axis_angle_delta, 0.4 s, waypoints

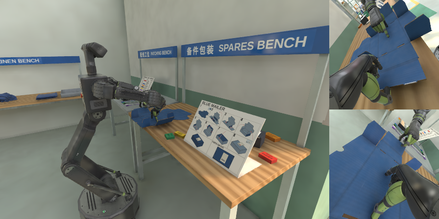R 471 -41 11, 1 6 -100, 3 100 6, 78, tips 14 -22 118, 15 100 125, 6 43 74, -10 40 66, -22 39 60. L 488 251 39, 3 -7 -100, -26 96 -8, 33, tips 16 -13 109, 16 -79 109, 6 -44 74, -10 -40 66, -22 -39 59. Base. Camera -119 -1263 543, 47 83 -31, 86 -50 -3

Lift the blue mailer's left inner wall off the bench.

right position: -0.2 -0.4 -1.4; rotation: -0.97 0.21 0.08 1.9; gripper: 6.4; thumb: -0.3 0.6 0.3; index: 0.1 -0.9 0.2; middle: 0.0 0.0 0.0; ring: 0.0 0.0 0.0; little: 0.0 0.0 0.0
left position: -0.1 -1.4 0.9; rotation: -0.98 -0.19 0.00 5.1; gripper: 1.5; thumb: 0.4 -1.0 -0.3; index: 0.0 0.0 0.0; middle: 0.0 0.0 0.0; ring: 0.0 0.0 0.0; little: 0.1 0.0 -0.1
base: 0.0 0.0 0.0
